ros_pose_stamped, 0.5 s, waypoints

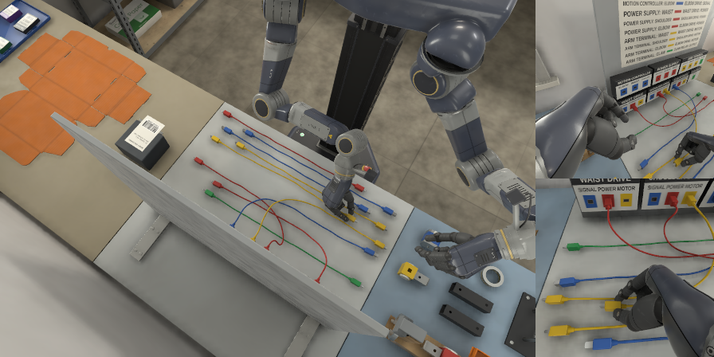R 367 196 27, 5 56 -83, 91 -37 -20, 1, tips 17 35 125, 24 57 127, 6 45 63, -10 43 56, -22 41 51. L 425 374 271, -3 -61 -79, -95 26 -16, 12, tips 15 -28 124, 15 -66 125, 7 -44 74, -10 -40 66, -21 -39 60. Base. Camera 739 180 1056, -31 -23 -92, -54 84 -3
right_pose: {position: {x: 0.3667, y: 0.1965, z: 0.0266}, orientation: {x: -0.807, y: -0.512, z: -0.177, w: 0.234}}
right_gripper: {position: 0.0007}
right_thumb: {thumb_x: 0.0170, thumb_y: 0.0353, thumb_z: 0.1250}
right_index: {index_x: 0.0240, index_y: 0.0572, index_z: 0.1273}
right_middle: {middle_x: 0.0064, middle_y: 0.0448, middle_z: 0.0628}
right_ring: {ring_x: -0.0105, ring_y: 0.0430, ring_z: 0.0562}
right_little: {little_x: -0.0219, little_y: 0.0413, little_z: 0.0509}
left_pose: {position: {x: 0.4245, y: 0.3744, z: 0.2709}, orientation: {x: 0.554, y: -0.766, z: 0.254, w: 0.203}}
left_gripper: {position: 0.0119}
left_thumb: {thumb_x: 0.0152, thumb_y: -0.0278, thumb_z: 0.1242}
left_index: {index_x: 0.0152, index_y: -0.0659, index_z: 0.1253}
left_middle: {middle_x: 0.0067, middle_y: -0.0436, middle_z: 0.0742}
left_ring: {ring_x: -0.0101, ring_y: -0.0402, ring_z: 0.0658}
left_little: {little_x: -0.0213, little_y: -0.0391, little_z: 0.0597}
base: {forward: 0.0000, left: 0.0000, turn_left: 0.000}

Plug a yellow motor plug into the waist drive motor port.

right_pose: {position: {x: 0.3664, y: 0.1963, z: 0.0227}, orientation: {x: -0.845, y: -0.454, z: -0.159, w: 0.234}}
right_gripper: {position: 0.0000}
right_thumb: {thumb_x: 0.0214, thumb_y: 0.0567, thumb_z: 0.1178}
right_index: {index_x: 0.0198, index_y: 0.0357, index_z: 0.1185}
right_middle: {middle_x: 0.0064, middle_y: 0.0448, middle_z: 0.0627}
right_ring: {ring_x: -0.0107, ring_y: 0.0432, ring_z: 0.0560}
right_little: {little_x: -0.0214, little_y: 0.0409, little_z: 0.0518}
left_pose: {position: {x: 0.4244, y: 0.3743, z: 0.2710}, orientation: {x: 0.554, y: -0.766, z: 0.254, w: 0.203}}
left_gripper: {position: 0.0117}
left_thumb: {thumb_x: 0.0148, thumb_y: -0.0270, thumb_z: 0.1241}
left_index: {index_x: 0.0151, index_y: -0.0656, index_z: 0.1253}
left_middle: {middle_x: 0.0066, middle_y: -0.0436, middle_z: 0.0744}
left_little: {little_x: -0.0213, little_y: -0.0388, little_z: 0.0599}
